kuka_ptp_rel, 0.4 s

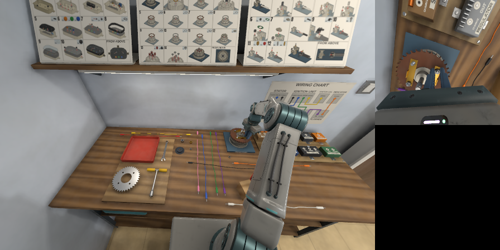R joints 28 54 13 70 -13 57 -126, 659 -226 102, 0 0 -100, -92 -40 0, 12. Torso joints 591. Base. Head 2 41. Camera 8 153 761, 75 3 -66, 4 -100 0

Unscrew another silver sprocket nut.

PTP_REL {A1 0.28, A2 -0.02, A3 0.46, A4 0.13, A5 -0.43, A6 -0.03, A7 -2.33}
GRIP(0.1)
